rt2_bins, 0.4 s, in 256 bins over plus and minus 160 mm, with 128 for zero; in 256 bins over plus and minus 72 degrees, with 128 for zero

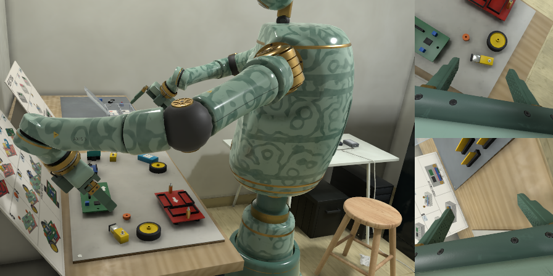R 529 -284 983, 69 -6 -72, -72 -22 -66, 110. L 402 413 979, -38 -46 -80, -77 64 0, 82. Base. Camera 72 1141 1410, 13 -94 -33, -98 -17 9

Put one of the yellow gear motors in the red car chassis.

0 128 128 128 128 128 128 0 128 126 103 128 128 128 65 128 128 128
